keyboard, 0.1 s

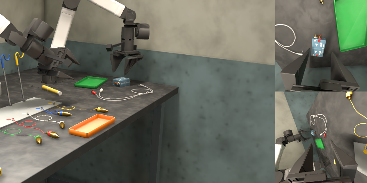R -210 286 1355, 55 53 65, -26 84 -47, 56. L -62 349 1692, 0 100 0, -75 0 66, 67. Camera 413, 1 25 97, 100 -6 0

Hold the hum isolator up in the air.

L> d2 f6 s4 q1 l1
